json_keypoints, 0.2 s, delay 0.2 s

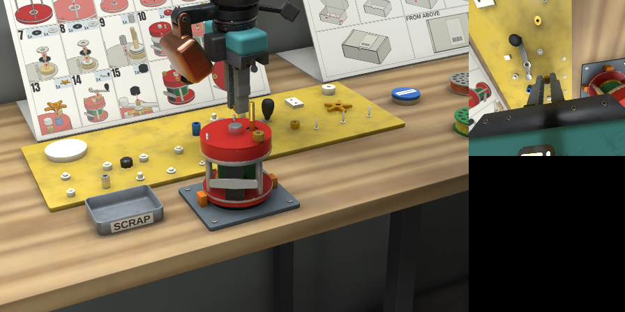R 703 184 74, -1 0 -100, -97 25 1, 14. Base. Camera -62 898 515, 66 -60 -45, -69 -73 -3
{"arm": {"points": [703.8, 184.8, 194.4, 719.0, 180.1, 74.3, 686.6, 188.6, 74.6]}, "base": [0.0, 0.0, 0.000]}

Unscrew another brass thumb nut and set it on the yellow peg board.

{"arm": {"points": [703.2, 183.6, 169.1, 716.7, 178.5, 49.1, 689.4, 187.7, 49.1]}, "base": [0.1, -0.1, -0.001]}
